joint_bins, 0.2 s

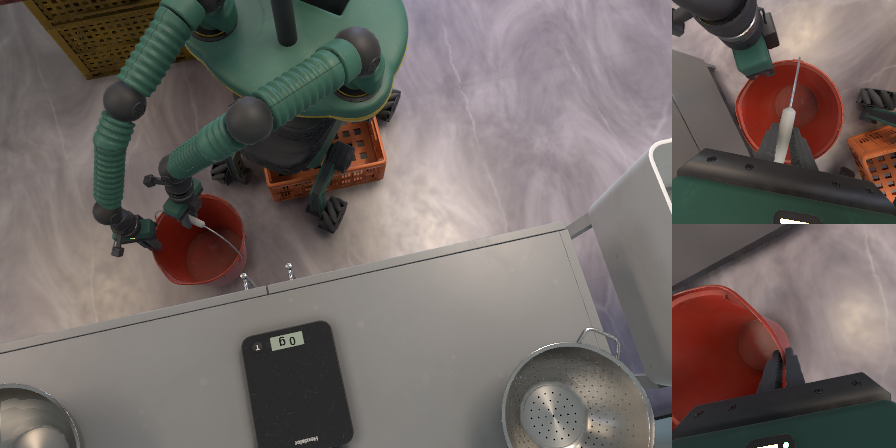R joints 9 94 6 48 8 39 -47, 596 -209 246, 3 19 -98, 52 -84 -15, 8. L joints -17 68 30 86 -67 35 -6, 499 -101 384, 21 -1 -98, -98 1 -21, 21. Torso joints 279. Camera 718 469 1857, -25 -13 -96, -43 90 -1

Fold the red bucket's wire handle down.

128 129 128 127 128 128 128 0 118 123 119 144 117 117 153 35 128
